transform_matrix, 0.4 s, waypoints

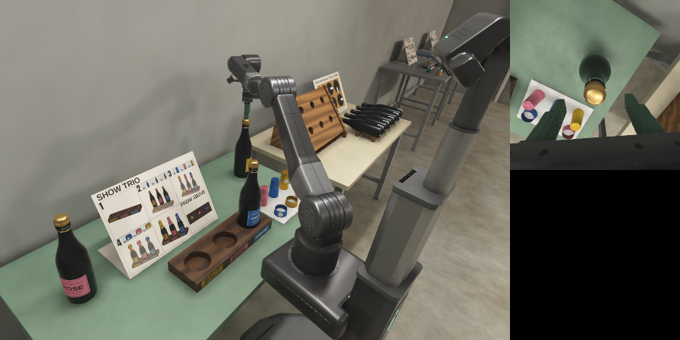R 717 -307 1058, 0 0 -100, 67 -74 0, 76. Base. Camera -273 687 1609, 57 -63 -52, -70 -71 9
matrix: 0.739 0.674 -0.002 0.717 0.674 -0.739 0.000 -0.307 -0.002 -0.001 -1.000 1.058; gripper: 0.076
base: 0.000 0.000 0.000

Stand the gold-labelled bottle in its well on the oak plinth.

matrix: 0.739 0.674 -0.001 0.717 0.674 -0.739 -0.003 -0.306 -0.003 0.001 -1.000 1.006; gripper: 0.056
